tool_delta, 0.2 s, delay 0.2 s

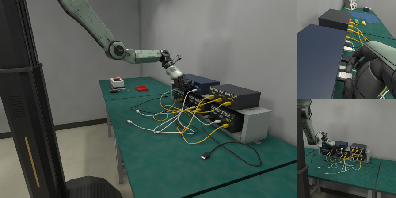R 227 264 1055, 41 91 4, 14 -2 -99, 1, tips 16 42 127, 26 70 131, 8 54 76, -14 52 67. Base. Camera 1211, -1 30 95, 100 2 0

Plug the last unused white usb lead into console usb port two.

R503495500498503514499t507516493i501482489m500500500r500500500 B500500500
